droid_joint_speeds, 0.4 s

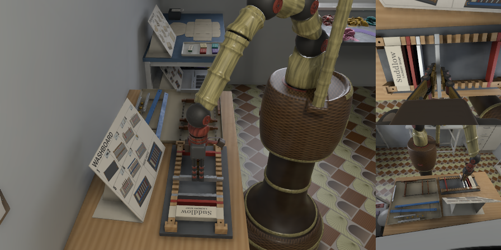R joints -58 38 30 76 -1 37 45, 376 544 91, 0 -1 -100, 24 -97 1, 12. Torso joints 322. Base. Camera 154 1376 950, 24 -77 -59, -96 -29 -1

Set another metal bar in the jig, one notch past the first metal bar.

[-0.01, 0.06, 0.01, -0.04, 0.00, -0.02, 0.01, 1.00, 0.000, 0.000, 0.000, 0.000]
